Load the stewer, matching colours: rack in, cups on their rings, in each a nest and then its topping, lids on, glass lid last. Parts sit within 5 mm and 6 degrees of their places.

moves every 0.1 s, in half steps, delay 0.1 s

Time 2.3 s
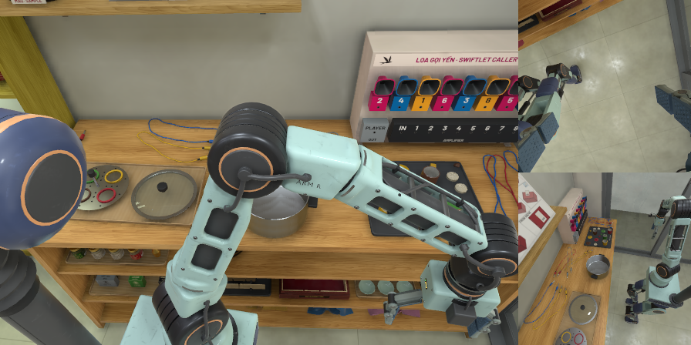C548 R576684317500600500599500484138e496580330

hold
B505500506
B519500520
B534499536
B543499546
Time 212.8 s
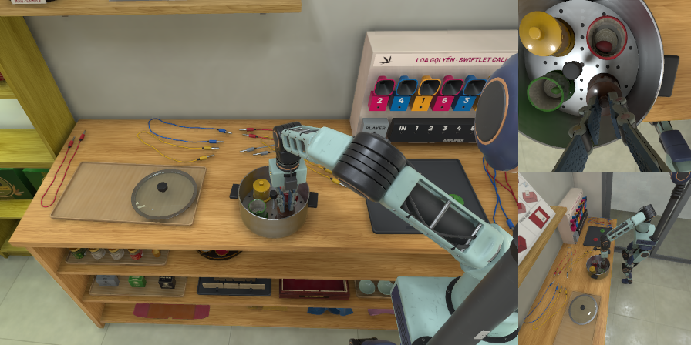C548 R514731424500600500598500518015e542615354

hold
R500502500500500500515
hold
hold
hold
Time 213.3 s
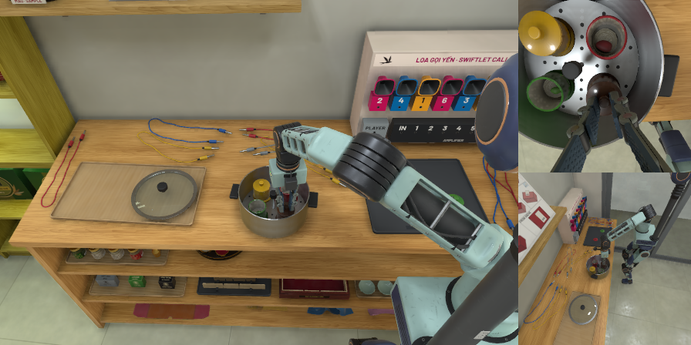C548 R514731424500600500598500518024e542615354

hold
hold
R499488502
R500470500
R515448501
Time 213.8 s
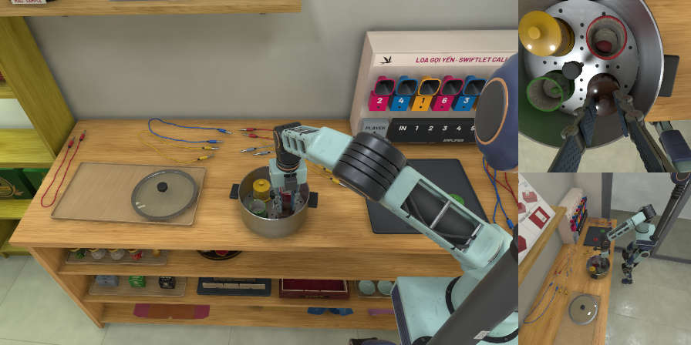C548 R514730424500600500598500518030e543614354

R538430504e528458485
R565434508
R591452510
R606474512
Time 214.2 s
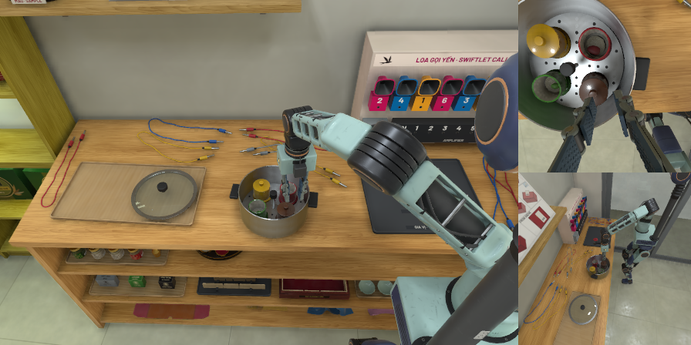C548 R522717425500600500598500518030e549606352

R612490513e539466511
R612498513e536474513
R610504512e535478520
R614508514e535480524
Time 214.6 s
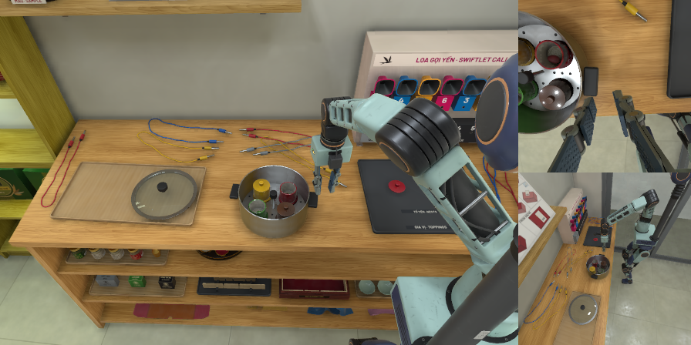C548 R545713428500600500598500518030e558597354

R612510513e533484528
R610512512
R610514512
R610518512
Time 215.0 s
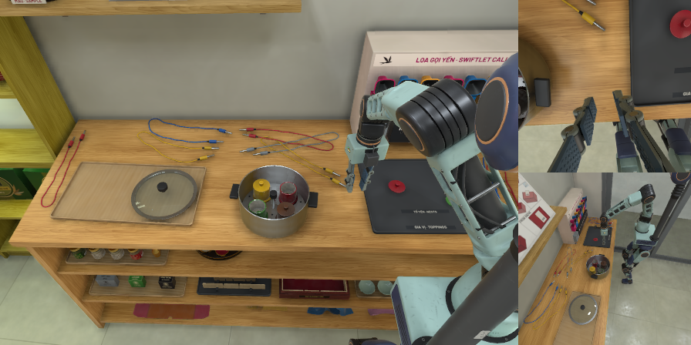C548 R569715431499600500598500518030e566593360

R610518512e530502539
R612520513501502498500
R610522512
R607522513
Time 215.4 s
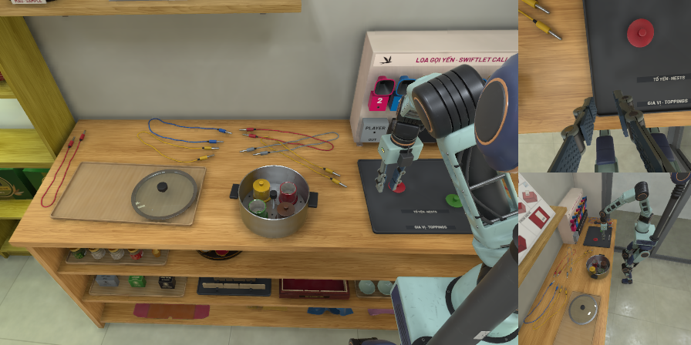C548 R593719434500600500598500517030e574593369

R607520513
R610522512e538518553
R610522512
R607522513
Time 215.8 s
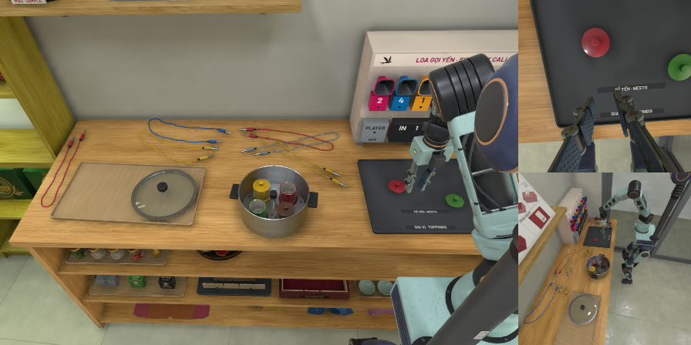C548 R617724437499600500599501517030e583596381

R607520513
R607520513
R604520512e550528547
R585516509499500497500e539528538
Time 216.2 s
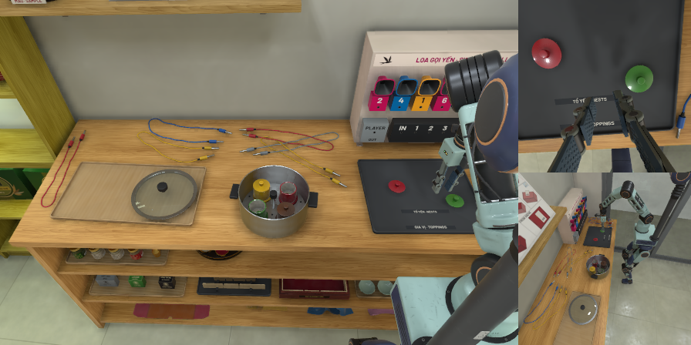C548 R640729441499600500599501517030e596600392

R561512508e530518524
R536506504e521510513
R515502501e507502504
Re498500499
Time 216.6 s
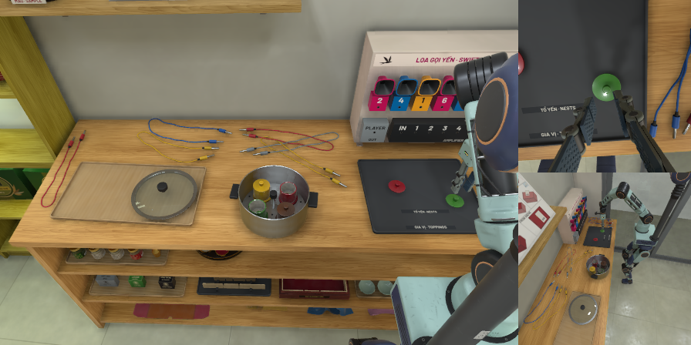C548 R654732442500600499599500517030e603605399

hold
hold
R499522502500500500504
R499544502
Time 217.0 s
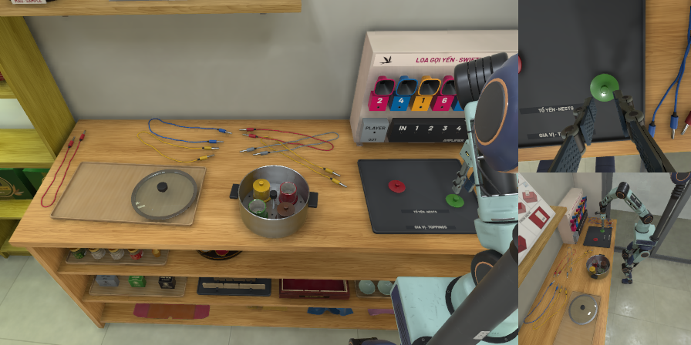C548 R654732442500600500599500517030e603605399

R501554503
R501548503
R500536500
R500522500
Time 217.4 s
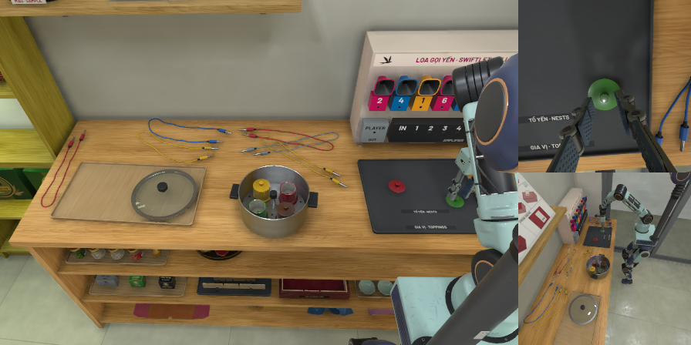C548 R654742443500600499599500517034e605610403

R500512500
hold
hold
hold
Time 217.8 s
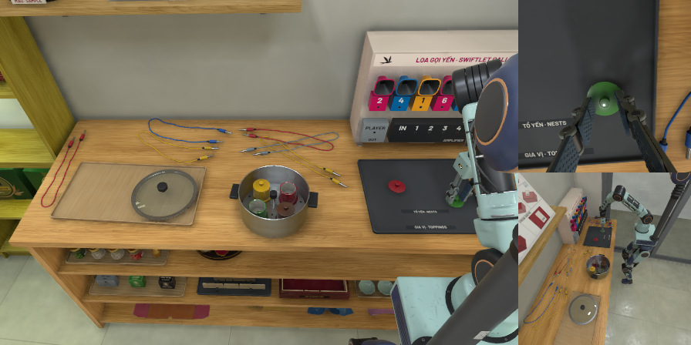C548 R654745443500600500599500517034e606612405

R500498500501500498479
hold
hold
hold
hold
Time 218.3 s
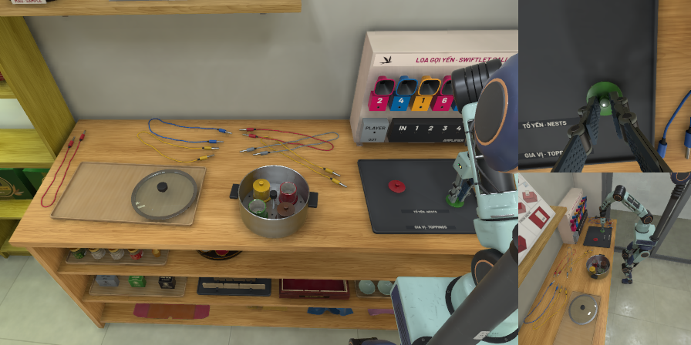C548 R654745443501600500599499517015e606612404

hold
R496492500500500500497
R485474499e484484487
R462460496e466472474
R429454494499498502500e450464462
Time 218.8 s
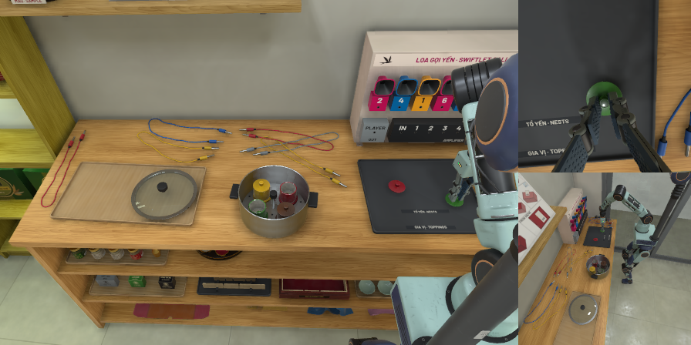C548 R653742443501600500599499517015e604610403

R406456491e438464454
R395464490500498500500e436468450
R390470492e436472448
R390474492e443478449
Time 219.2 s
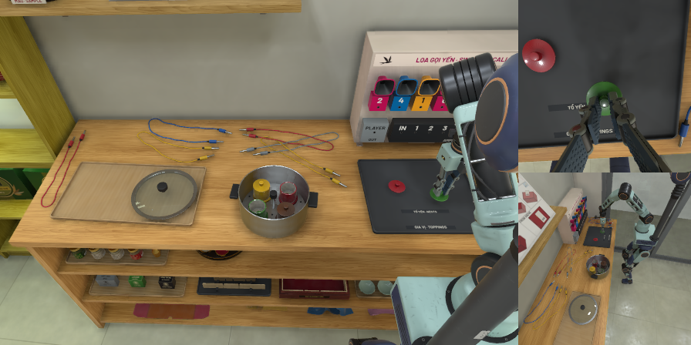C548 R635733441500600500598500518015e592602393

R388476491499498502500e445480448
R386476490e447484449
R388474491499498502500e452486449
R388476491e455490451
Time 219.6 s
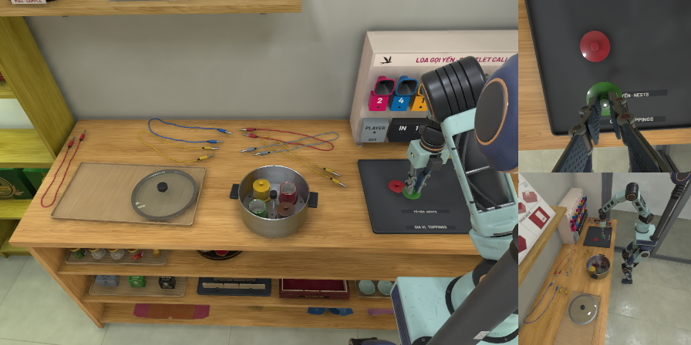C548 R611728439501600500598499519015e580598381

R388476491499498502500e460492451
R388478491e461496454
R388480491e462500456
R387480493500498500500e463504462
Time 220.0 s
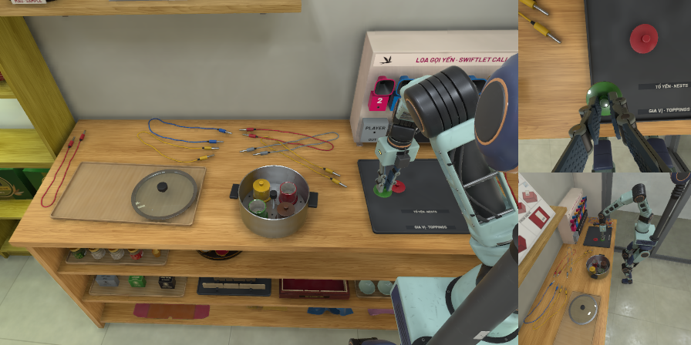C548 R587722436500600500598500521015e570596370

R388484491e464506464
R388486491499498502500e464512469
R386488490e464516473
R384492491499498502500e463520475
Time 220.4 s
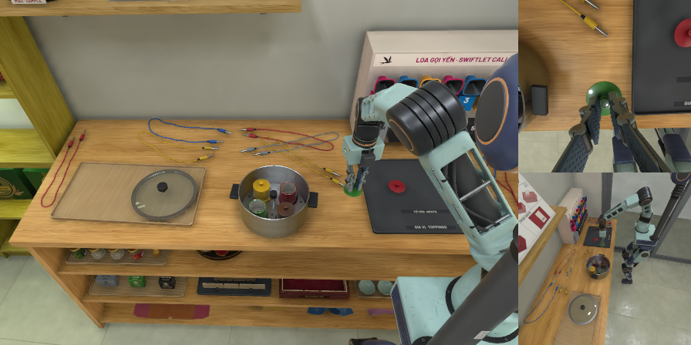C548 R562719434501600500598499522015e562598362

R384494491e463524479
R386498492501498503500e463526484
R386498490501498503500e464530487
R385500489500496500500e462534490
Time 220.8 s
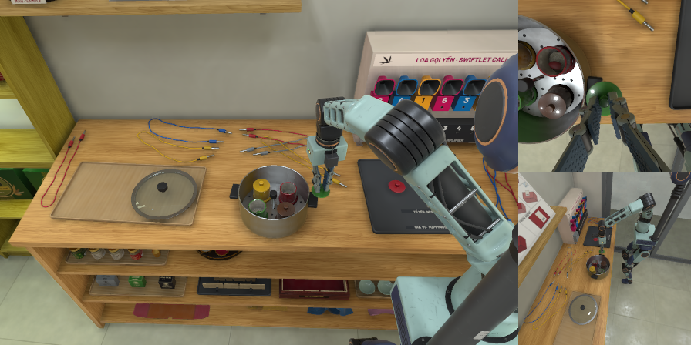C548 R537717432501600500597500523015e553603358

R388500491e462540495
R386500492501498503500e463542497
R388500491501498503500
R391500490
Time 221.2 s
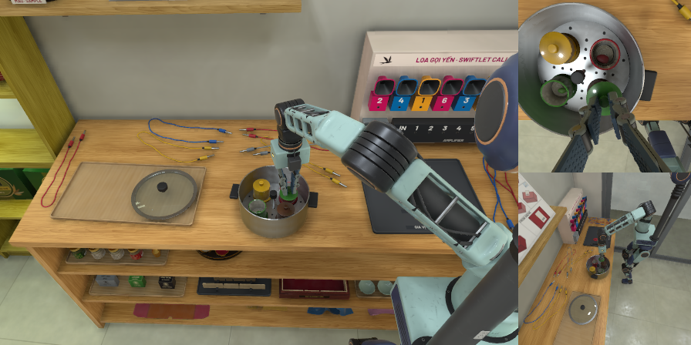C548 R513717430501600500597499524015e545612356

R408502492
R433500496
R462498499
R485500499
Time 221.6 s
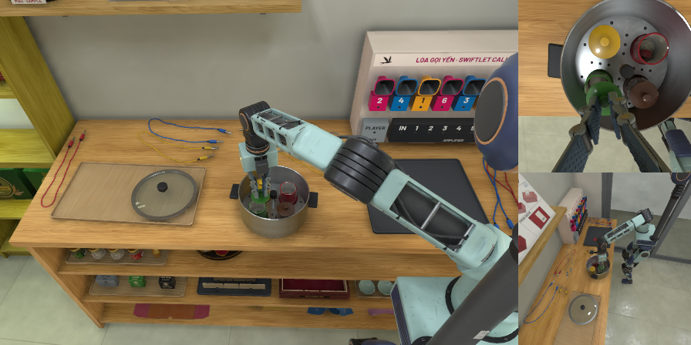C548 R493717428501600500597499525015e539621358

R497500501499498502500
hold
hold
R502520501
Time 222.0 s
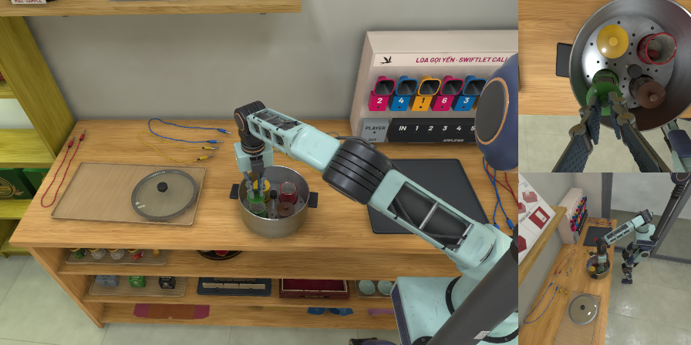C548 R491717428500600499597500526015e539622359

R502542501
R502554501e487524498
R500552500502500501500
R500538500
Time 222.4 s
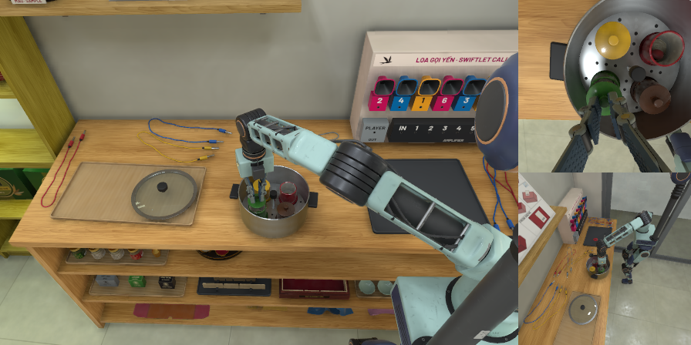C548 R492725428500600499597500526015e538625359

R500526500
R502512501
hold
hold
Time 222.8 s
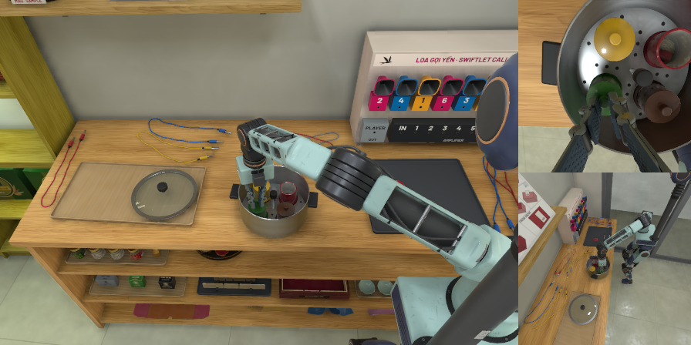C548 R492730428500600500597500526015e537627359

hold
R500504500498500499515
hold
hold
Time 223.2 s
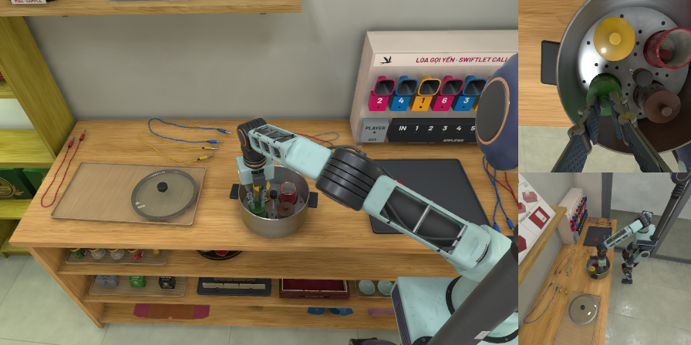C548 R492731428500600499597500526021e537628359

hold
R502490501
R502470501
R507456508500494500500
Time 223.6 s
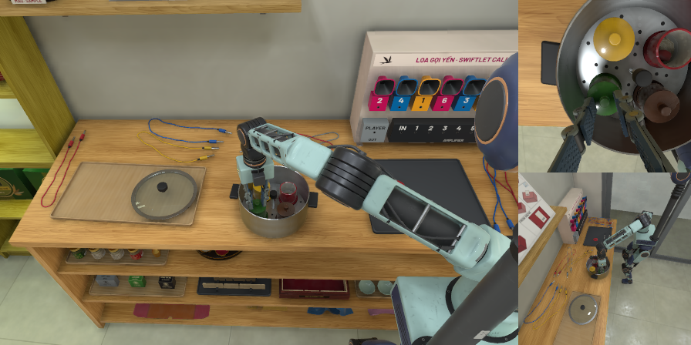C548 R492729428500600499597500526030e537627360

R514452516500480500500
R524460528500470500500
R531468536501464498500
R536480540501464498500
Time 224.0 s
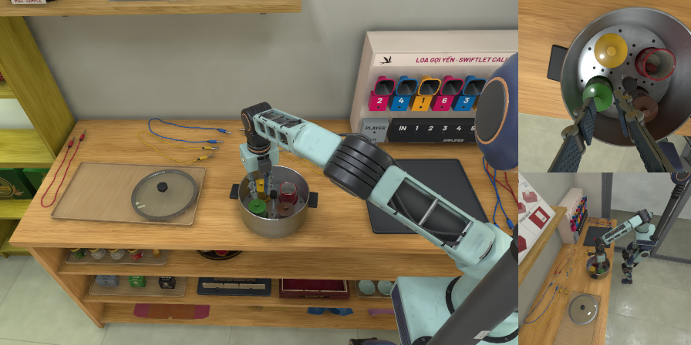C548 R496720432500600500591500541030e540622361

R535490542500464500500
R537494543500462500500e516500530
R537498543500462500500e514504530
R537500543500462500500
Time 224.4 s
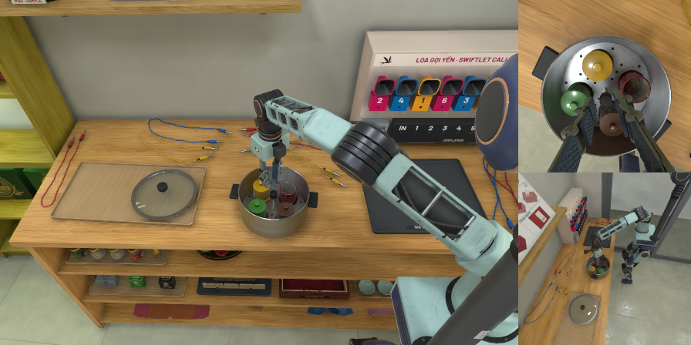C548 R503718442500600500576500565030e544620368

R538504544501462498500
R532510538501466498500
R524518528500470500500
R514516516500478500500
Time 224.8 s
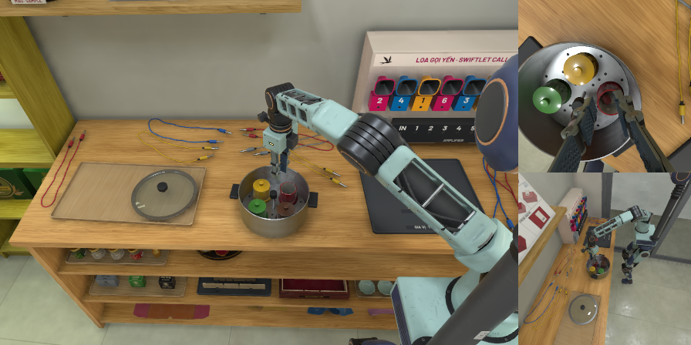C548 R510719450500600500556500583030e548621375

R507508508
hold
R500500500
hold
R500500500500500500470
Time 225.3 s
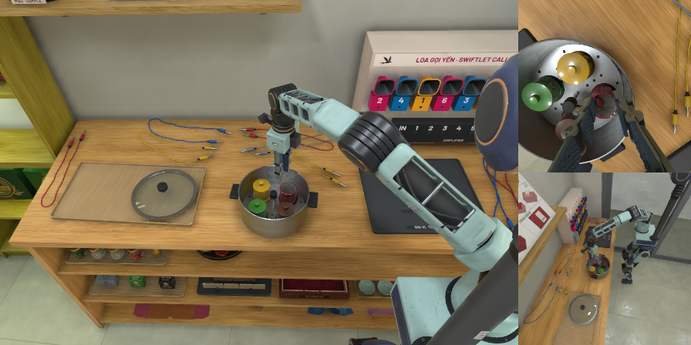C548 R512721452500600500550500587030e549622377

hold
hold
hold
hold
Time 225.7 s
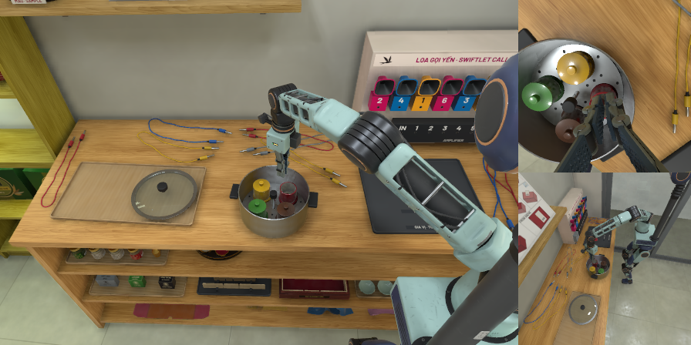C548 R512721452500600500550500587000e549622377

hold
R505504489
R515512474
R519522467
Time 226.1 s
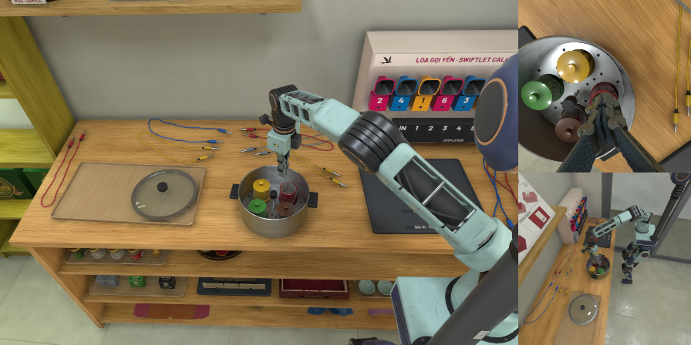C548 R513722450500600500550500587000e549621376

R517534470
R513544479
R505548489
R501544498e487524504
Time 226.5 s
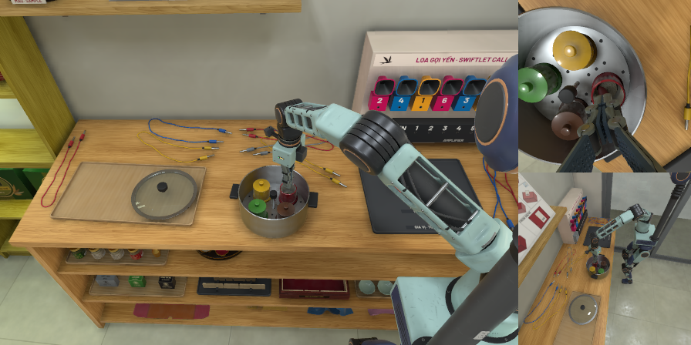C548 R516729445500600500550500587000e549619373

R499540502
R498532499
R500524500
R500514500
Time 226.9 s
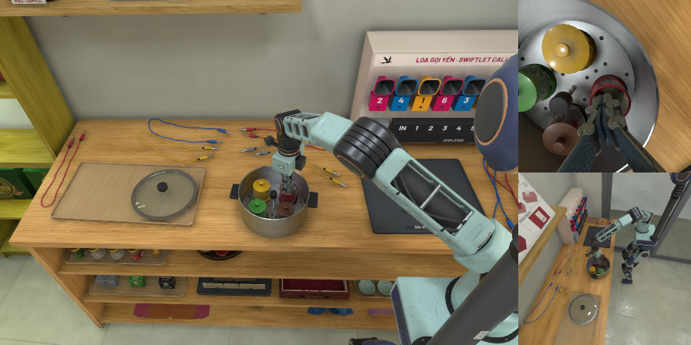C548 R516737444500600500550500587000e546623374

hold
hold
hold
R502502501
R503502504
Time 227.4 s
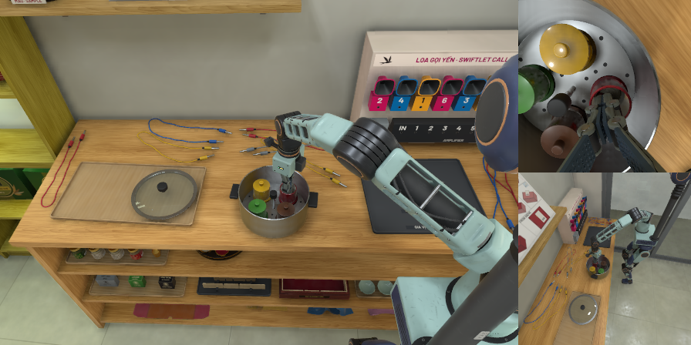C548 R516738445500600500550500587000e546624375

R504500506
R504500506
R504500509
R506502510
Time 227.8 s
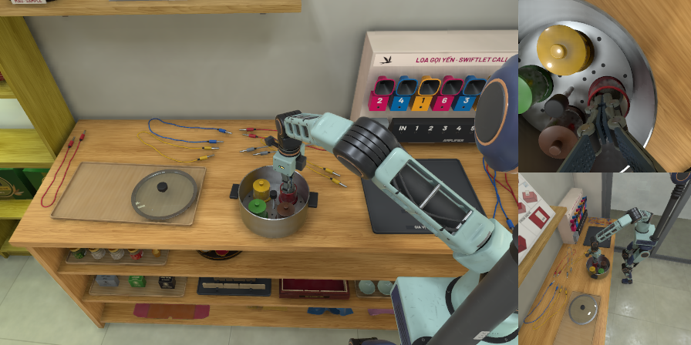C548 R516738445500600500550500587000e546624375

R506502510
R506504510
hold
hold
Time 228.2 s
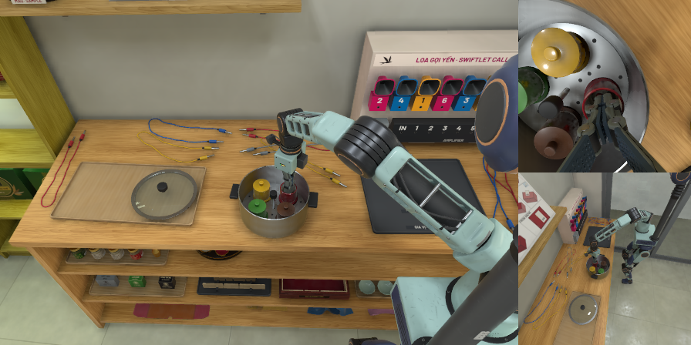C548 R517738447500600500550500587000e547624377

hold
R500490500
R500476500
R500462500
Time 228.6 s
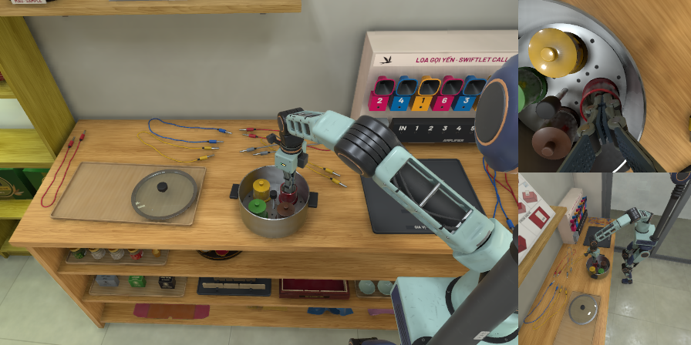C548 R518737448500600500550500587000e547624377

R498456499
R487448507
R477446515
R475460519
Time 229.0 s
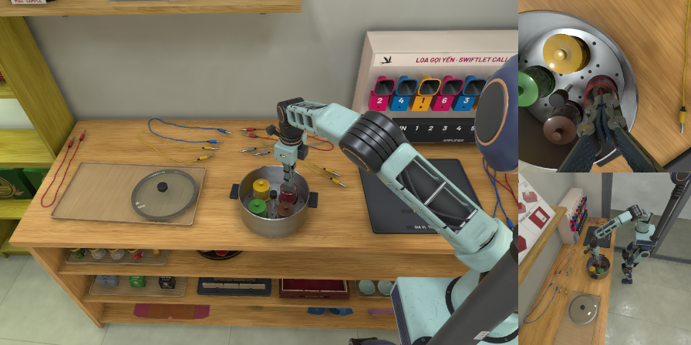C548 R517728448500600500550500587000e549620375

R476478517
R486492511
hold
hold
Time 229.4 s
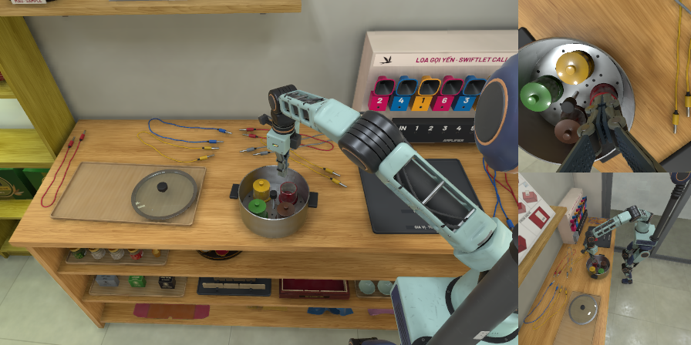C548 R512722452501600500550500587000e549622377

hold
R517494502500502500534e501490494
R541486503500504500500e509476491
R569478505500508500500e522462491
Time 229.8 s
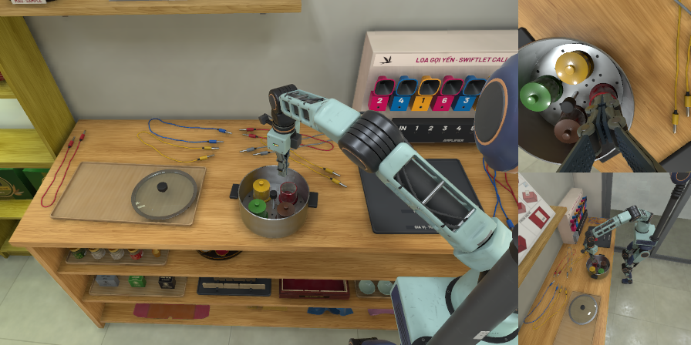C548 R513721452501600500550500586000e549622377

R590476507500510500500e530454493
R602478506500510500500e536452496
R606482506500510500500e537458498
R608490507498510499500
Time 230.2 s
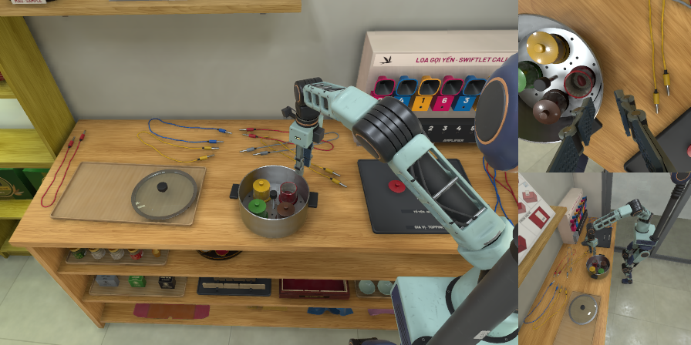C548 R531716453500600500556500583034e555612376

R610496508498512499500
R610506508501512498500
R610512508501510498500e531484513
R608518507500510500500e529492519
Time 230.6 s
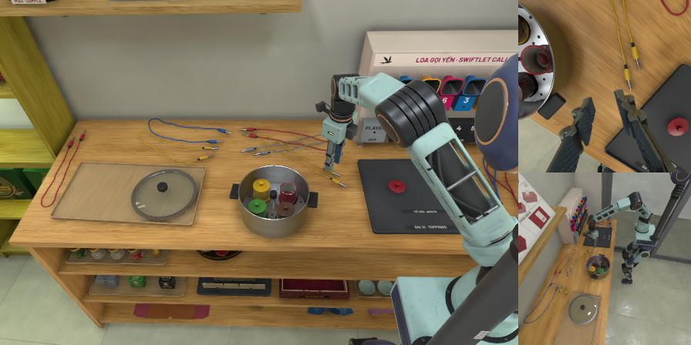C548 R555716455500600500563500578034e564605377

R606526506498510499500
R606530506499510497500
R604534507501512498500
R604534507501512498500
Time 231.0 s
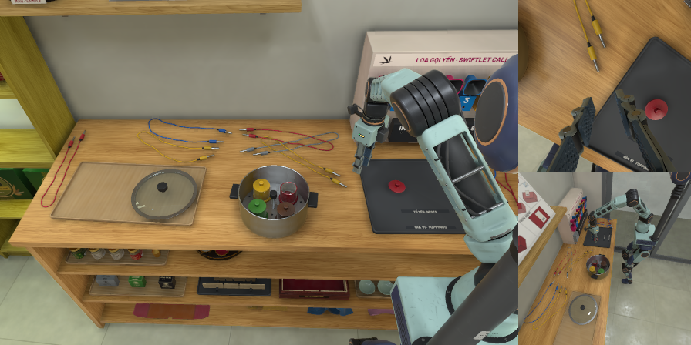C548 R578721457500600500568500573034e571604382

R604534507500510500500e533512537
R599534507500510500500
R589530504501510498500
R570522504501508498500
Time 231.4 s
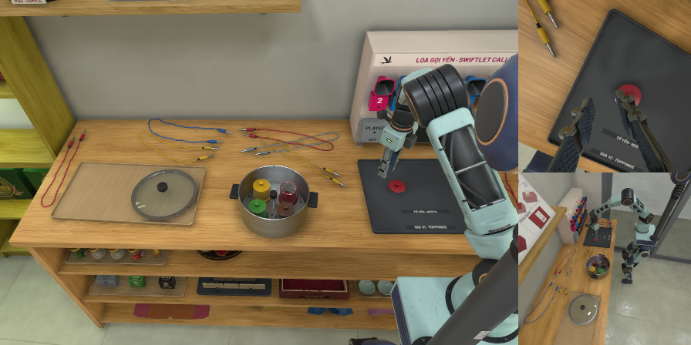C548 R600728459500600500574500567034e579606391

R546514503
R523508503
hold
hold
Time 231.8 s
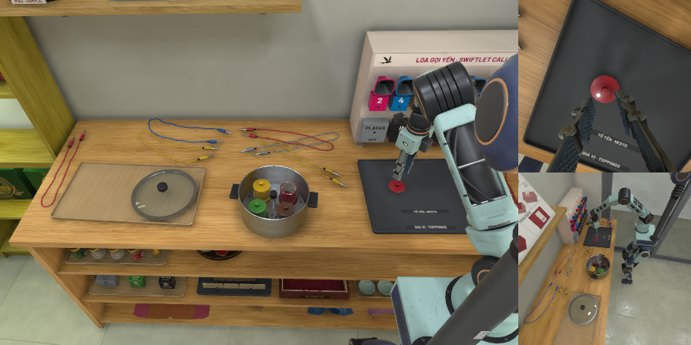C548 R611732459500600500576500565034e584608395

hold
R500522500
R500544500500502500500
R500554500
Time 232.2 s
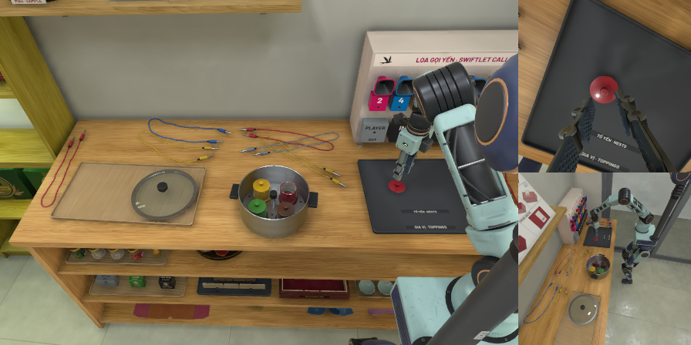C548 R611733459500600500576499565034e584609396

R500548500500500500500e495528520
R501536498
R498524499
R500512500
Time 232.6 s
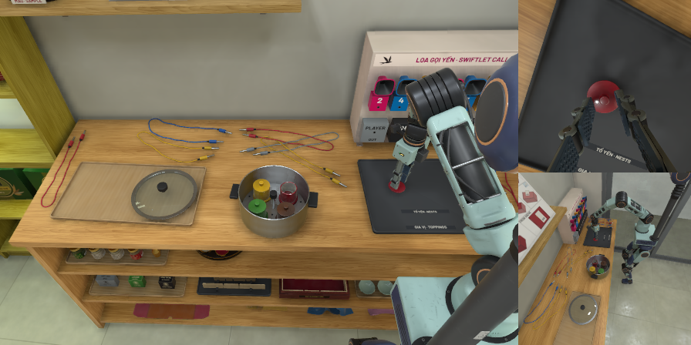C548 R611744459500600500577500564034e583614400

hold
hold
hold
R500500500500500500479
hold
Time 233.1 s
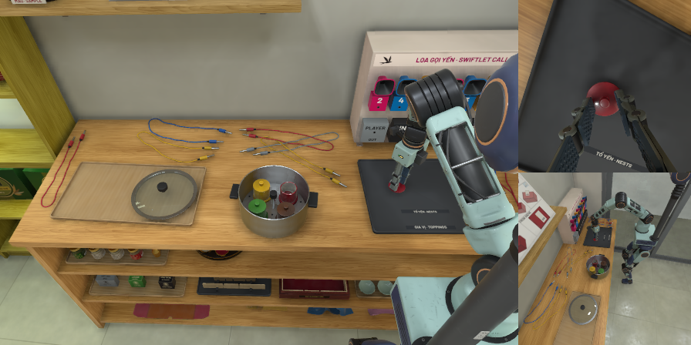C548 R611745459500600500577500564034e583615400

hold
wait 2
R500500500500500500497
hold
hold
